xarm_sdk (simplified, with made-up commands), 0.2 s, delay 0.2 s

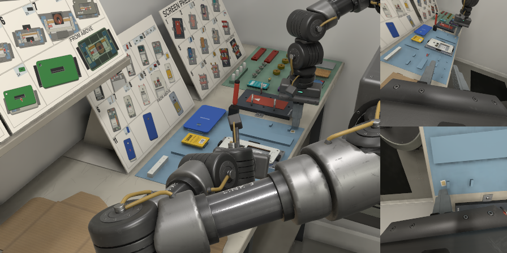R 365 -433 23, 0 -1 -100, 98 18 0, 0. L 359 9 144, 20 -88 -44, -98 -22 0, 40. Base. Camera 17 1048 823, 36 -79 -49, -90 -43 4
right.set_servo_cartesian([364.7, -433.4, 23.0, -179.9, 0.7, 100.3])
right.set_gripper_position(0)
left.set_servo_cartesian([359.5, 8.8, 144.3, -179.4, -64.0, -78.0])
left.set_gripper_position(307)
base.move(0.0, 0.0, 0.0)

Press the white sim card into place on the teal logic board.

right.set_servo_cartesian([362.6, -419.2, 25.0, -179.5, 0.5, 69.1])
left.set_servo_cartesian([359.5, 8.9, 144.3, -179.4, -64.0, -78.0])
